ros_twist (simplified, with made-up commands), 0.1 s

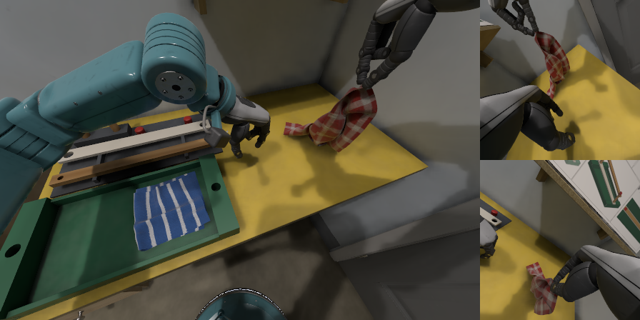R 513 -225 225, 0 -2 -100, 100 7 0, 0, tips 15 40 123, 16 55 124, 6 45 63. L 495 -32 81, 0 1 -100, -55 84 1, 23, tips 15 -20 125, 15 -74 125, 7 -43 74. Base. Head -2 52. Camera 249 -3 353, 62 -2 -79, -4 -100 0

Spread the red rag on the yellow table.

right_twist: {linear: {x: -0.057, y: 0.026, z: 0.073}, angular: {x: 0.00, y: 0.01, z: -0.04}}
right_gripper: {position: 0.000}
right_thumb: {thumb_x: -0.001, thumb_y: -0.010, thumb_z: 0.006}
right_index: {index_x: -0.005, index_y: 0.013, index_z: 0.006}
right_middle: {middle_x: 0.000, middle_y: 0.000, middle_z: 0.000}
left_twist: {linear: {x: 0.000, y: 0.000, z: 0.000}, angular: {x: 0.00, y: 0.00, z: 0.00}}
left_gripper: {position: 0.023}
left_thumb: {thumb_x: 0.000, thumb_y: 0.000, thumb_z: 0.000}
left_index: {index_x: 0.000, index_y: 0.000, index_z: 0.000}
left_middle: {middle_x: 0.000, middle_y: 0.000, middle_z: 0.000}
cmd_vel: {linear: {x: 0.000, y: 0.000}, angular: {z: 0.00}}
head: {pan: 0.00, tilt: 0.00}
